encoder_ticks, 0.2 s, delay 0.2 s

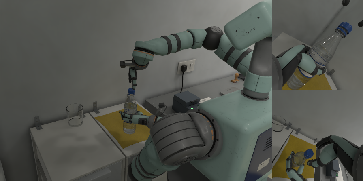R joints 113 22 -87 84 -138 109 -107, 494 58 271, -1 1 -100, 92 -39 -1, 51, tips 13 8 105, 18 71 105, 3 71 105. L joints 33 1 -52 82 73 123 -52, 517 58 116, 100 1 -7, 1 -100 0, 42, tips 12 -16 104, 17 -77 107, 3 -63 106. Torso joints 326. Camera -254 575 708, 72 -52 -46, -55 -83 7
3334,2300,1059,3000,478,3288,829,51,13,8,105,18,71,105,3,71,105,2421,2060,1453,2977,2882,3452,1459,42,12,-16,104,17,-77,107,3,-63,106,326

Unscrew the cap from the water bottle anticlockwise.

3384,2179,1002,2793,508,3495,927,51,13,8,104,18,71,106,4,71,105,2420,2059,1457,2987,2879,3453,1448,26,15,-35,100,18,-69,108,4,-53,103,323
